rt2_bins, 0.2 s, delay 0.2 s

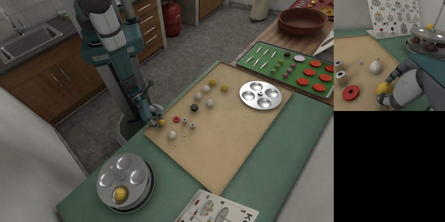R 464 180 32, 18 55 -82, 95 -31 0, 16, tips 15 24 124, 15 67 125, 6 43 69. Camera 931 201 705, -61 3 -79, 23 96 -14

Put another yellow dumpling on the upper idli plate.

0 141 120 150 128 129 121 255 128 128 128 128 127 128 128 128 126
